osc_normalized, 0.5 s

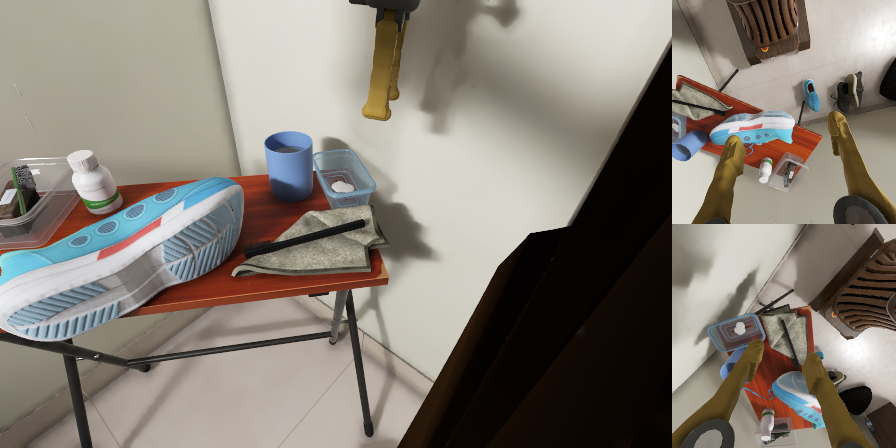R 353 -402 222, 3 4 -100, -41 91 2, 50. L 430 -8 309, 0 0 -100, 0 100 0, 100. Camera 142 -65 364, 48 -59 -65, -76 -64 1

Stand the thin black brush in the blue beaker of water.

[0.080, 0.096, -0.361, 0.029, -0.057, 0.522, 0.20, 0.000, 0.000, 0.000, 0.000, 0.000, 0.000, -1.00]
